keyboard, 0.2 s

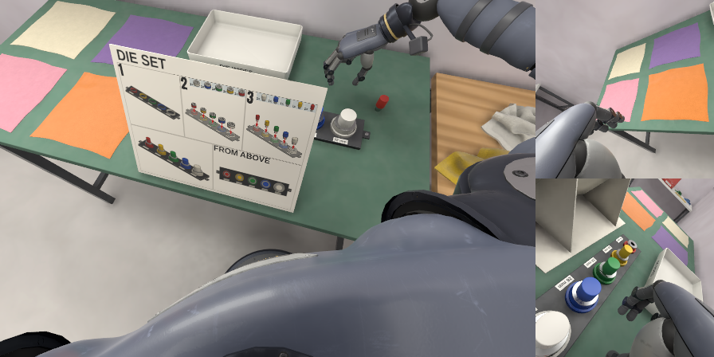R 199 465 491, 0 100 0, -99 0 14, 47, tips 15 16 124, 24 78 125, 6 77 125, -10 40 66, -22 39 59. L -547 243 173, 0 100 0, 34 0 -94, 96, tips 15 12 123, 21 -106 124, 4 -106 125, -13 -107 122, -28 -104 102. Base. Head -20 66. Camera 576, 0 91 41, 100 0 0

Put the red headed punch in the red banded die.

R> d34 f1 s2 e1
